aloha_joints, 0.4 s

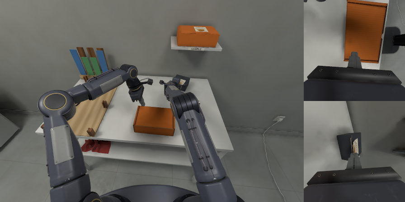R joints -21 75 -34 50 -75 26 13, 825 -199 103, 81 -41 -42, 37 -19 91, 0. L joints 12 58 55 68 -49 80 -57, 570 54 144, -3 -26 -96, -99 12 0, 0. Torso joints 492. Base. Head 0 45. Camera 55 1 688, 70 0 -71, 0 -100 0
[0.209, 1.016, 0.957, 1.181, -0.850, 1.394, -0.989, 0.00, -0.364, 1.316, -0.595, 0.871, -1.314, 0.460, 0.232, 0.00, 0.492, 0.000, 0.000, 0.000, 0.000, 0.787]

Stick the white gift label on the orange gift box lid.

[0.209, 1.019, 0.956, 1.177, -0.851, 1.394, -0.990, 0.00, -0.448, 1.168, -0.579, 1.005, -1.290, 0.495, 0.165, 0.00, 0.492, 0.000, 0.000, 0.000, 0.002, 0.787]
